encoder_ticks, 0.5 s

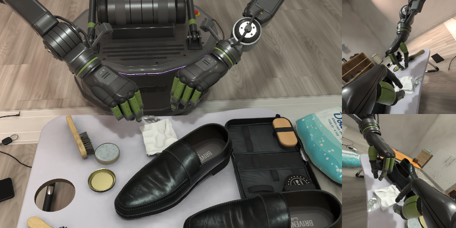R joints 48 27 -79 70 -98 19 158, 532 -24 316, 9 28 -96, 63 73 27, 0, tips 15 37 124, 16 56 126, 6 44 74, -10 41 66, -21 39 59. L joints 55 38 -98 77 0 10 65, 500 80 315, 17 -36 -92, -52 76 -39, 0, tips 15 -37 124, 17 -56 125, 6 -44 74, -10 -40 66, -22 -39 60. Torso joints 20. Camera 1152 13 883, -74 5 -67, 7 100 0
2593,2355,1151,2848,938,2263,3844,0,15,37,124,16,56,126,6,44,74,-10,41,66,-21,39,59,2672,2483,928,2919,2048,2165,2783,0,15,-37,124,17,-56,125,6,-44,74,-10,-40,66,-22,-39,60,20

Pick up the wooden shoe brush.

2607,2361,1147,2855,932,2285,3848,0,15,37,124,16,58,126,6,44,74,-10,41,66,-21,39,59,2680,2493,922,2926,2049,2171,2787,0,15,-37,124,16,-57,126,6,-44,75,-10,-40,67,-21,-39,60,20
